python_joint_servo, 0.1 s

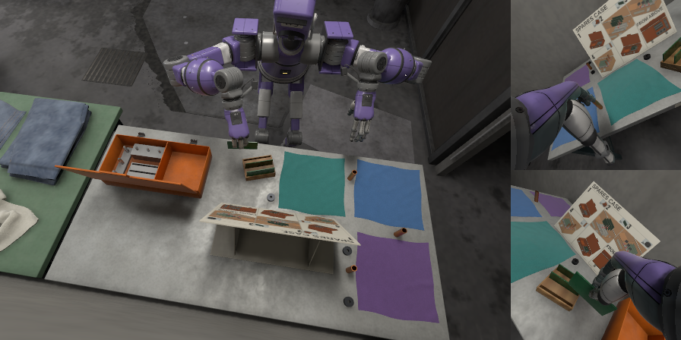R joints 137 52 -72 107 -100 85 -140, 559 -168 161, 0 1 -100, 97 26 0, 0, tips 16 42 124, 19 54 126, 5 52 124, -12 49 121. L joints 135 67 -64 128 82 -97 58, 462 229 157, 0 0 -100, -100 -1 0, 96, tips 15 12 123, 21 -106 124, 4 -106 125, -13 -107 122. Torso joints 270. Base. Camera 1079 -103 955, -46 -2 -89, -5 100 1
right.servo_j([2.383, 0.904, -1.251, 1.864, -1.744, 1.482, -2.442])
right.gripper.move(0.000)
right.move_thumb(0.016, 0.042, 0.124)
right.move_index(0.019, 0.054, 0.126)
right.move_middle(0.005, 0.052, 0.124)
right.move_ring(-0.012, 0.049, 0.121)
left.servo_j([2.361, 1.177, -1.116, 2.239, 1.427, -1.687, 1.021])
left.gripper.move(0.096)
left.move_thumb(0.015, 0.012, 0.123)
left.move_index(0.021, -0.106, 0.124)
left.move_middle(0.004, -0.106, 0.125)
left.move_ring(-0.013, -0.107, 0.122)
torso.move(0.270)
base.move(0.000, 0.000, 0.000)

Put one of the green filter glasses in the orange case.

right.servo_j([2.382, 0.905, -1.251, 1.863, -1.744, 1.482, -2.444])
right.move_thumb(0.019, 0.072, 0.108)
right.move_index(0.020, 0.034, 0.116)
right.move_middle(0.005, 0.046, 0.121)
right.move_ring(-0.012, 0.047, 0.120)
left.servo_j([2.354, 1.222, -1.102, 2.247, 1.442, -1.681, 0.991])
base.move(0.004, -0.008, -0.005)
